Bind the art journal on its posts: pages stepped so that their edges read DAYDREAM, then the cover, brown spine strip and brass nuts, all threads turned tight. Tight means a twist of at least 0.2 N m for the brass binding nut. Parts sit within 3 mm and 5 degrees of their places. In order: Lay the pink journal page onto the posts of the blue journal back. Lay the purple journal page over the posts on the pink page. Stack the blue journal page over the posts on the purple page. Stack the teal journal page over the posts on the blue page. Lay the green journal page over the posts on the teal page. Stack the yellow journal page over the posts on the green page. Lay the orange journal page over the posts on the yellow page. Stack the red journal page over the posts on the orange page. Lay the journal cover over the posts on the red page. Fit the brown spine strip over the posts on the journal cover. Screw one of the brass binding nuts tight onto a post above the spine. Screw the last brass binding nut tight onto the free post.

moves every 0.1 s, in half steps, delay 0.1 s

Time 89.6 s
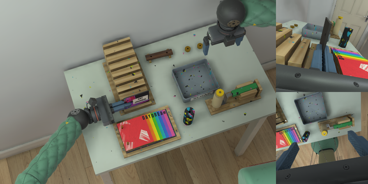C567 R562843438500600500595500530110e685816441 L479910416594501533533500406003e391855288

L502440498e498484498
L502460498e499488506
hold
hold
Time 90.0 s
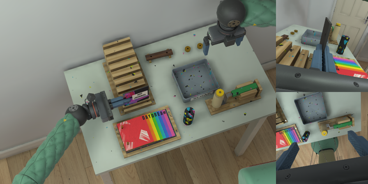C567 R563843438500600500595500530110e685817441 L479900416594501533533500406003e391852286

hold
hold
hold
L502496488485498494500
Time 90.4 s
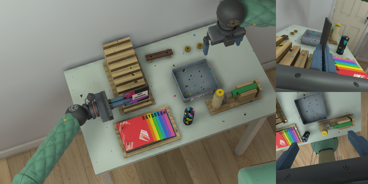C567 R562843438500600500595500530110e685817441 L479900416594500533533500406003e391852286

L501496478471498490500
L500498474465498489500
L500498474463498491500
L499498476463500491500
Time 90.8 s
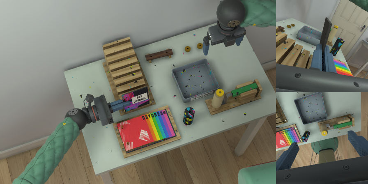C567 R562843438500600500595500530110e685817441 L479901411594502534534475409003e390850281

L499498476465500489500e499490494
L500498474465498489500e499488492
L500496474465498489500e499490490
L502498474465498491500e499490490
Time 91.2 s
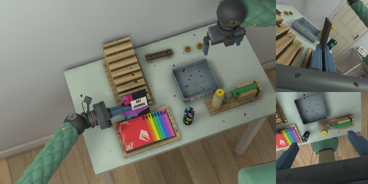C567 R562843438500600500595500530110e685817441 L478901406594503535531449420003e390847277

L499498476465498491500
L500498474463500489500
L502496474465500489500
L501498476465498489500
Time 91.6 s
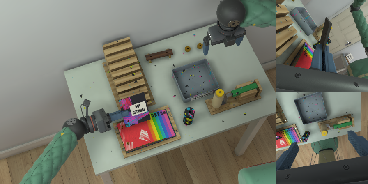C567 R562843438500600500595500530110e685817441 L478901401594506534527427438003e390845272

L500498474463498489500
L500498474463498489500
L500498474465498491500
L500500474465498493500
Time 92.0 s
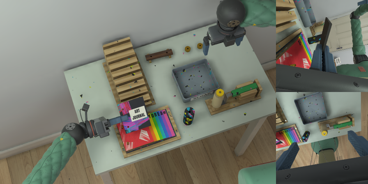C567 R562843438500600500595500530110e685817441 L477901395594508534522411461003e390844266

L500504474465498493500
L502510472462498495500
L500516472462496499500
L500524472465496505500
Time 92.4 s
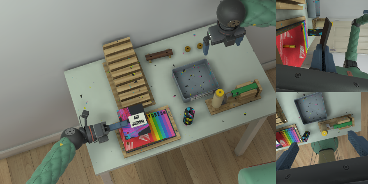C567 R562843438500600500595500530110e685817441 L477904390593515533519403488003e391844261

L500532474467496508500
L501540480475496509500
L502538486485498506500
L503524492492498503500
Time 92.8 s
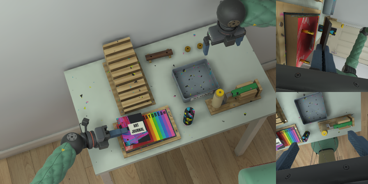C567 R562843438500600500595500530110e685817441 L476912385591526532524403507003e391844259

hold
L502498498
Le496494516
hold
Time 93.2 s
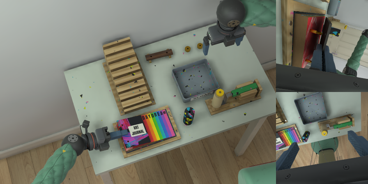C567 R562843438500600500595500530110e685817441 L476914385591526532525404509003e391843259

hold
hold
L500502498503500496500
L500506500503500492500
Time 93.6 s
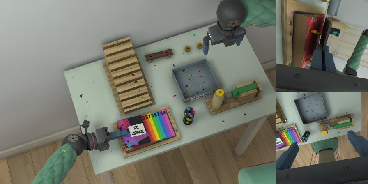C567 R562843438500600500595500530110e685817441 L476914385591525532524403508003e391843259

L502508500504500488500
L502508498506500487500
L502504498
L502500498500500498510
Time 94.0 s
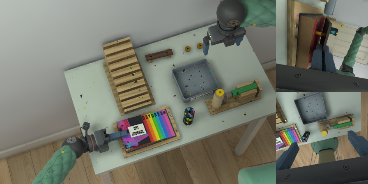C567 R562843438500600500595500530110e685817441 L476916385593517533516401505003e391845262

L502498498500500500509
hold
hold
hold
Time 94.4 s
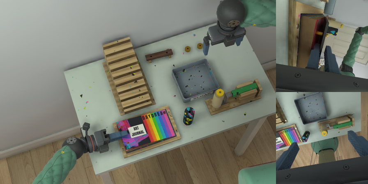C567 R562843438500600500595500530110e685817441 L476917385593517533516401505012e391845262

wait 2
R480530515500520500460 L479496491
R455564534500540500460 L454494482
R444578541500546500460 L439494475500500498500
R444578543502548500460e447530519 L433488473501500496500
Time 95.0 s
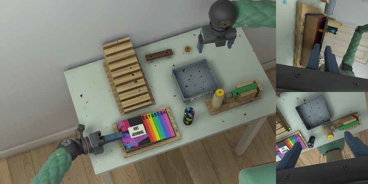C567 R554854444501600499600499507074e678821444 L467916382593516533515401505012e392844256

R448574539502546500476e447528517 L427478470503500490500
R448572539502548502500e445534517 L416470466506500485500
R446576539502548502500e441538516 L410468463507500481500
R446576541502546502500e442538514 L416468466506500483500
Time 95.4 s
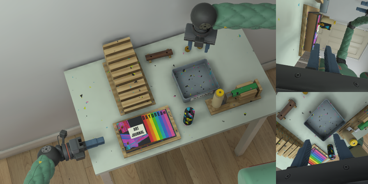C567 R542871453501600500596499471050e668827447 L449911375594506533505400502012e394844247

R446576543500548502500e434536513 L446478479506500489500
R446574541500548500500e436540511
R446576541502548500500e430544511
R448574541502546502500e432542507 L504498499e496502516
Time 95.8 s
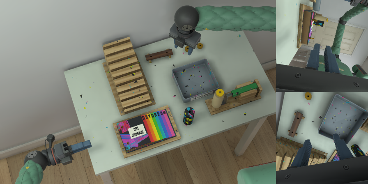C567 R529888463501600499579499439050e656835450 L442909373594500533500400500012e394843245

R448574539502546502500
R446574539502548500500
R448566537502546500500
R450566538502546502500
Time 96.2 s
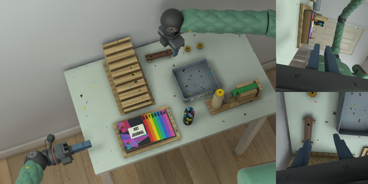C567 R518905472501600500553499415050e643843450 L442909372594500533500400500012e394844245

R453562536502548502500
R457550531502544500500
R475528517502526500500
hold
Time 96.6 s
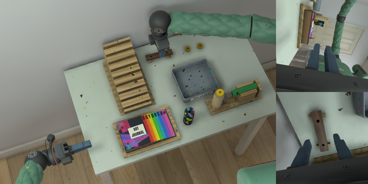C567 R509917478501600500526500403050e632849450 L442909373594500533500400500012e394844245

R504494501500502502500
hold
hold
R500498498
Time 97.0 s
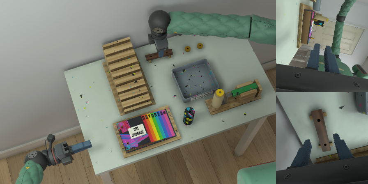C567 R509916479500600500525500403050e632850450 L442909372594500533500400500012e394844245

hold
R503496496 L502496500
R503494496 L502496500
hold
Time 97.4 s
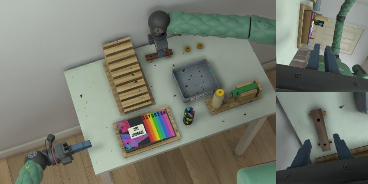C567 R509916478500600500525500403050e632850450 L442909373594500533500400500012e394844245

hold
hold
R502522498500498500490
R504544499
R504548499
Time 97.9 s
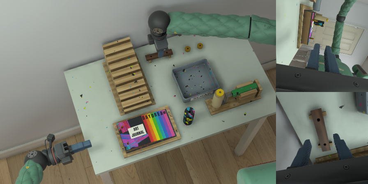C567 R509920478500600500526500403042e632852449 L442909373594500533500400500012e394844245

R502536498
R502518498
R502506498
R502500498
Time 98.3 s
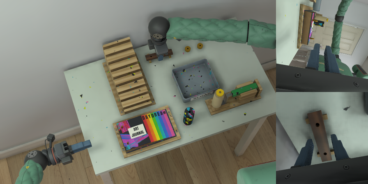C567 R509927478500600500526500403040e632855449 L442909373594500533500400500012e394844245

R502500498502500500460
hold
hold
hold
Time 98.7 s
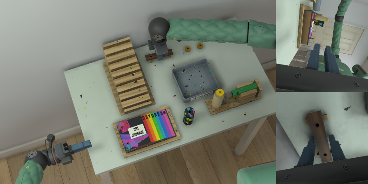C567 R509927478500600500526500403025e632855449 L442909373594500533500400500012e394844245

R502492498
R502474498
R502454498
R502430498
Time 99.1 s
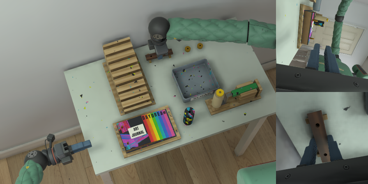C567 R509924478500600501526500403025e632853449 L442909373594500533500400500012e394844245

R502422498
R502448498
hold
L502498500
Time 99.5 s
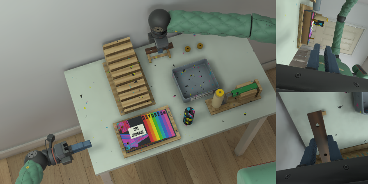C567 R509912478500600501526501403025e633847450 L442909373594500533500400500012e394844245

R502498500
hold
hold
hold
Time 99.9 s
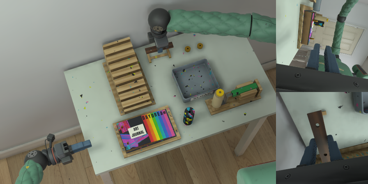C567 R509912478500600500526500403025e633847450 L442909373594500533500400500012e394844245

R504496499
R504496499
hold
hold
R494464467500480500500
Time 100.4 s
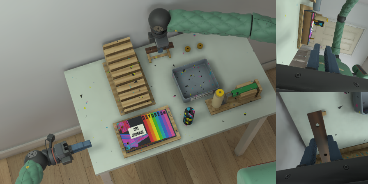C567 R509912478500600500526500403025e633847450 L442909373594500533500400500012e394844245

R487436436500460500500
R479432414500452500500
R478450408498452500500
R477468402498450500500
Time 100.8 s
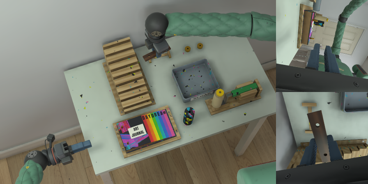C567 R504900462500600501556500417025e631841450 L442909373594500533500400500012e394844245

R477484400500452500500
R478494398500454500500e458496496
R476496398498454500500 Le496502516
R476496398498454500500
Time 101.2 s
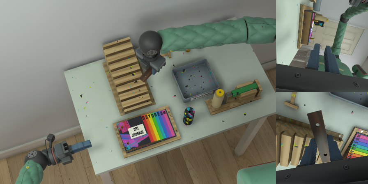C567 R499898440500600500582500443025e625839449 L442909373594500533500400500012e394845245

R476496398500452500500
R478504398500452500500
R477506400498452502500
R477512404498452502500
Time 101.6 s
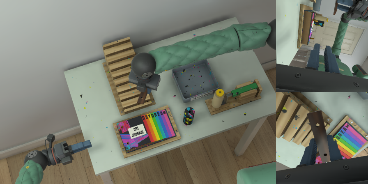C567 R493899417500600500597500476025e616840448 L442909373594500533500400500012e394844245

R478516410500454500500
R480522410500452500500
R480526410500452500500
R482530413500452500500
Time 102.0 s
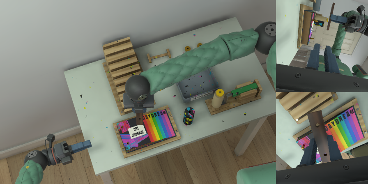C567 R488904398500600500599500512025e605843445 L442909373594500533500400500012e394844245

R483528419500456500500
R491514450500474500500
R498502482500490500500
hold
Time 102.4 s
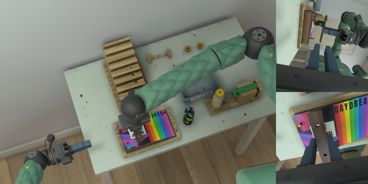C567 R485909387500600501594499533025e598845443 L442909373594500533500400500012e394844245

hold
hold
hold
R473506488
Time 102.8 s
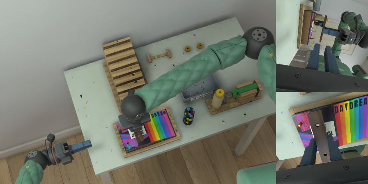C567 R485909387500600500594500533025e598845443 L442909373594500533500400500012e394844245

R448514479
R449518477500500502500
R464514485
R485510494
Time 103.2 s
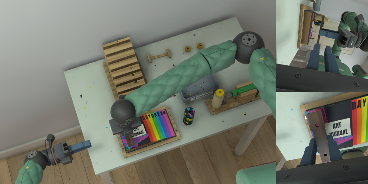C567 R474913383500600500594500533025e588848439 L441909373594500533500400500012e394844245

R498508498
R502510498
R502512498
R502514498
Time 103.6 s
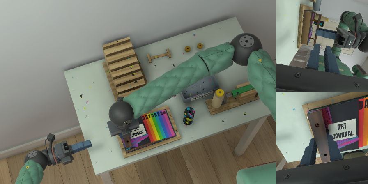C567 R474915383500600500594500533025e587849439 L442909373594500533500400500012e394844245

R502516498
R502516498
R502512498
R502506498
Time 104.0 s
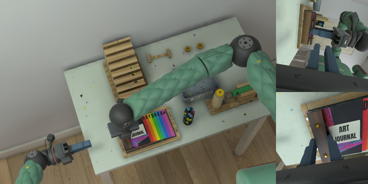C567 R474919383500600500594500533025e587851439 L442909373594500533500400500012e394844245

hold
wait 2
R502496498500500500515
hold
hold
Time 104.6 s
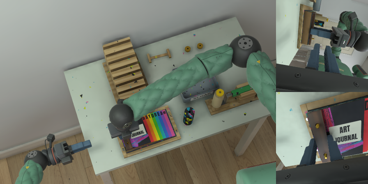C567 R474920383500600500594500533031e587852439 L442909373594500533500400500012e394844245

hold
hold
hold
R505484505500500500504
R513458512
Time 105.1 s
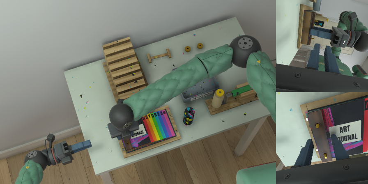C567 R474919384500600500594500533044e588851439 L442909373594500533500400500012e394844245

R528450532500498500500
R548464559500496500500
R562480579500494500500
R567484586500492500500
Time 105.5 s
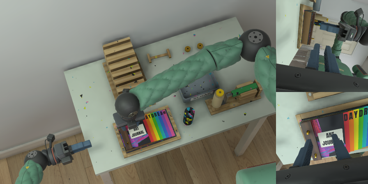C567 R483911395500600500593500536044e600846444 L442909373594500533500400500012e394844245

R566486582500492500500
R566488582500492500500
R566488582500492500500
R565490584500492498500
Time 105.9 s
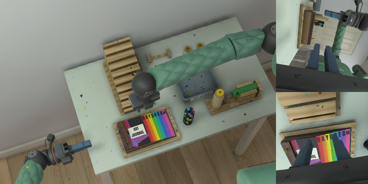C567 R497909414499600500591501542044e619844449 L442909373594500533500400500012e394844245

R565494584500492498500
R565496584500492500500
R565496584500492500500
R566498582502494500500
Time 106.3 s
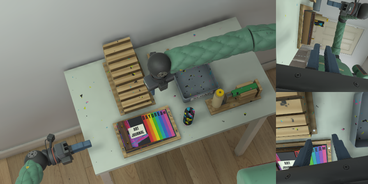C567 R511908432500600499588501547044e637843450 L442909373594500533500400500012e394844245

R566498582502494500500
R565498584500492500500
R565496584500492500500
R566498582500492500500
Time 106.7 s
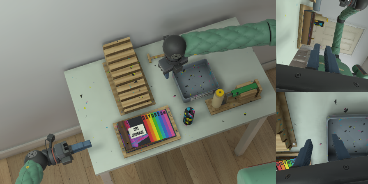C567 R525909450500600499585501552044e652843450 L442909373594500533500400500012e394844245

R565498584500492500500
R564498581502492500500
R564500579502492500500
R560506577500494500500e527502496
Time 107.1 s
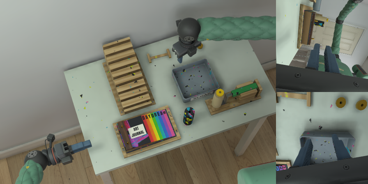C567 R539909468499600500582501557044e664843448 L442909373594500533500400500012e394844245

R558516575500494500500e525506495
R553522568502492500500
R550530559502492498500
R545530557500492500500
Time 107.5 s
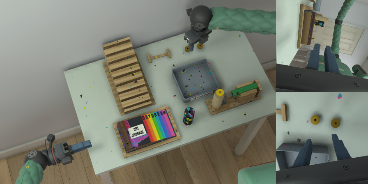C567 R551914484500600500579500562044e672845447 L442909373594500533500400500012e394844245

R534526543500494500500
R519512521
hold
hold
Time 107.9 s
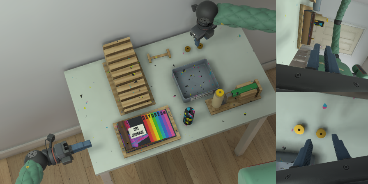C567 R555918490500600499577500564044e674847446 L442909373594500533500400500012e394844245

hold
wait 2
R500498498
hold
hold
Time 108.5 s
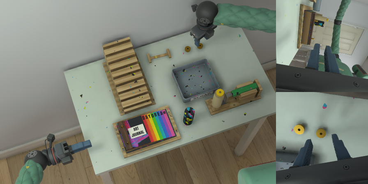C567 R555918490500600500577500564044e673847446 L442909373594500533500400500012e394844245

hold
R502524498500500500496
R500550498
R500550498
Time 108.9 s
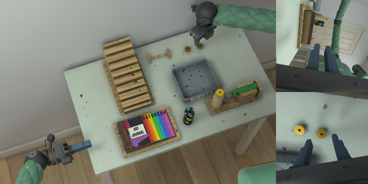C567 R555922489500600500577500564044e673849446 L442909373594500533500400500012e394844245

R500534500
R502520500
R502510498
hold
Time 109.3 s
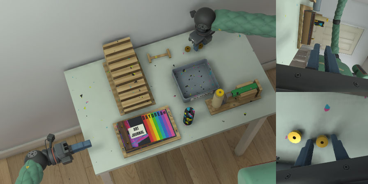C567 R554929490500600500577500564040e672852446 L442909373594500533500400500012e394844245

hold
R502496498500500500460
hold
hold
hold
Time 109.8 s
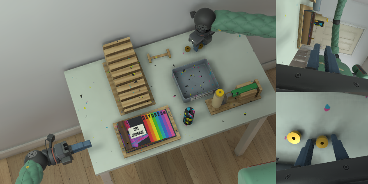C567 R554929489500600500577500564025e672852446 L442909373594500533500400500012e394844245

hold
hold
R502494500
R502476498
R502454498
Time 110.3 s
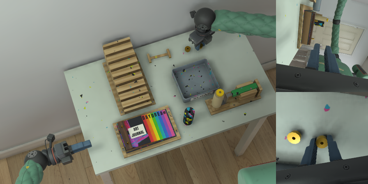C567 R554928489500600500577500564023e672851446 L442909373594500533500400500012e394844245

R502430498
R502424498e495464503
R502446500
R502480498
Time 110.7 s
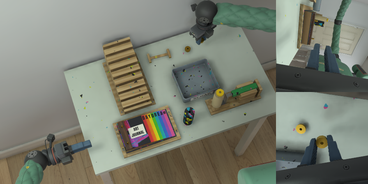C567 R554915489500600500577500564023e673844446 L442909373594500533500400500012e394845245

hold
hold
hold
R502496498
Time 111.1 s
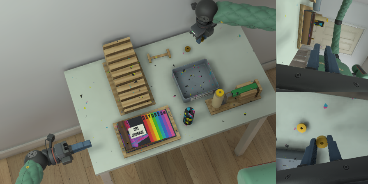C567 R554915489500600500577500564023e673844446 L442909373594500533500400500012e394845245

R487492480502496500500
R459486448502488500500
R438482423500480500500
R432480418500480500500
